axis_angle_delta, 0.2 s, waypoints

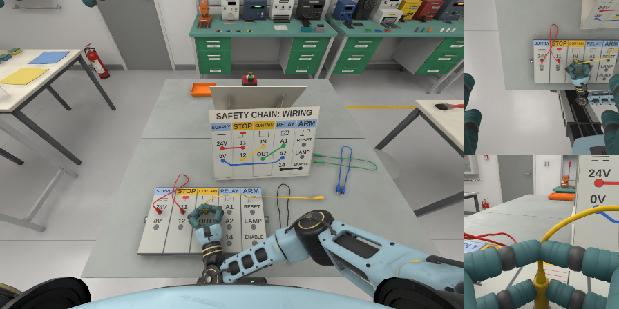R 357 101 931, 96 27 0, 27 -96 1, 0, tips 19 -6 109, 19 6 108, -19 10 108, -19 -11 108. L 469 272 1467, 0 0 -100, 0 -100 0, 112, tips 19 66 131, 19 -66 131, -19 -66 131, -19 66 131. Base. Head 0 53. Camera 127 1 1524, 61 0 -80, 0 -100 0

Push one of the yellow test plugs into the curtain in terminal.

right position: 0.0 -0.1 -0.9; rotation: -0.55 0.83 -0.08 0.1; thumb: 0.0 1.0 -0.8; index: 0.0 -1.3 -1.1; middle: 0.0 -1.3 -1.1; ring: 0.0 1.4 -1.1
left position: 0.0 0.0 0.0
base: 0.0 0.0 0.0
